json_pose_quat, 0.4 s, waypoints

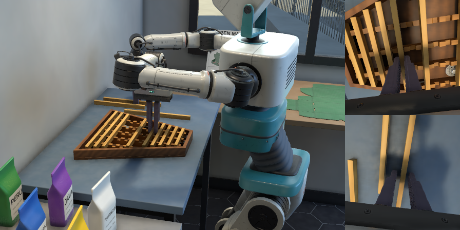R 597 -204 868, 0 0 -100, 19 -98 0, 26. L 385 87 896, 0 0 -100, 98 19 0, 10. Base. Camera -285 1523 1617, 35 -85 -39, -92 -39 2
{"right": {"position": [0.597, -0.204, 0.868], "rotation": [0.001, -0.996, -0.094, 0.000], "gripper": 0.026}, "left": {"position": [0.385, 0.087, 0.896], "rotation": [0.000, 0.637, 0.771, 0.000], "gripper": 0.010}, "base": [0.000, 0.000, 0.000]}

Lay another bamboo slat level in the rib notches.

{"right": {"gripper": 0.000}, "left": {"position": [0.384, 0.088, 0.896], "rotation": [0.000, 0.637, 0.771, 0.001], "gripper": 0.025}}
